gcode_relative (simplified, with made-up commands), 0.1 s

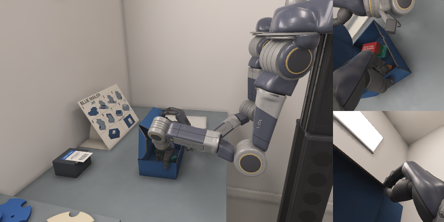R 509 -63 1015, 98 -17 6, -6 0 100, 0, tips 17 39 124, 21 52 125, 6 53 126, -12 49 120, -28 49 109. L 444 119 862, 8 7 -99, -4 100 7, 4, tips 15 -35 124, 18 -54 125, 4 -54 125, -12 -54 121, -28 -52 109. Base. Camera 225 850 1388, 26 -90 -35, -96 -27 -3

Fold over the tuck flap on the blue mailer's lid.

T1 G91 G1 X-4.7 Y0.0 Z6.9 A0.2 B2.6 C0.1 S0.5
T2 G91 G1 X0.0 Y0.0 Z0.0 A0.0 B0.0 C0.0 S0.0
